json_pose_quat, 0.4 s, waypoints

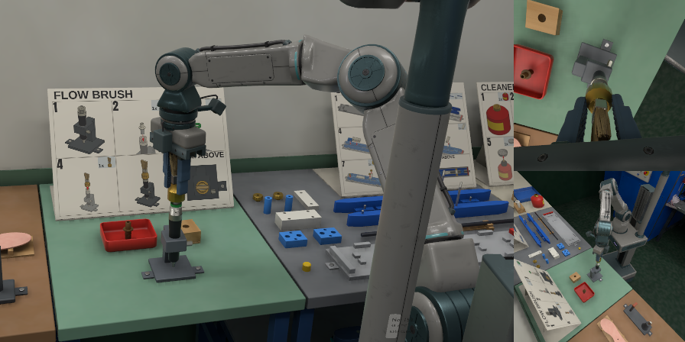R 480 387 197, 0 -1 -100, -80 -61 0, 28. Base. Camera -717 408 730, 91 -13 -38, -11 -99 8
{"arm": {"position": [0.480, 0.387, 0.197], "rotation": [0.002, 0.896, -0.444, 0.001], "gripper": 0.028}, "base": [0.000, 0.000, 0.000]}

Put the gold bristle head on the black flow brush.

{"arm": {"position": [0.479, 0.388, 0.186], "gripper": 0.000}}
